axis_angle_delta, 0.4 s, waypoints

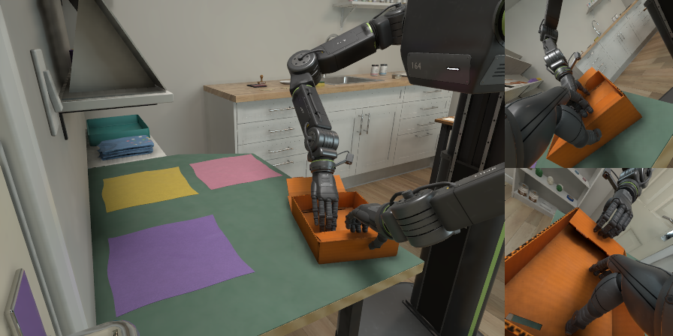R 404 39 14, 1 0 -100, 29 96 0, 81, tips 12 -11 103, 18 89 104, 4 90 105, -10 90 103, -23 86 87. L 391 187 51, -3 -32 -95, 8 94 -32, 30, tips 13 -21 104, 18 -63 105, 3 -64 104, -10 -65 102, -23 -66 92. Base. Camera 768 672 435, -24 -90 -37, -97 26 -1

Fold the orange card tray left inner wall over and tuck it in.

right position: -0.1 -0.1 -0.6; rotation: -0.88 0.46 0.16 0.9; gripper: 8.0; thumb: 0.1 0.1 0.1; index: 0.0 0.0 0.0; middle: 0.0 0.2 0.1; ring: 0.0 0.0 0.0; little: 0.0 0.1 0.0
left position: 0.1 -0.1 -0.4; rotation: 1.00 0.02 0.00 1.2; gripper: 3.7; thumb: -0.1 0.6 0.1; index: 0.0 -0.1 0.0; middle: 0.0 0.0 0.2; ring: 0.0 0.0 0.0; little: 0.0 0.0 0.0
base: 0.0 0.0 0.0
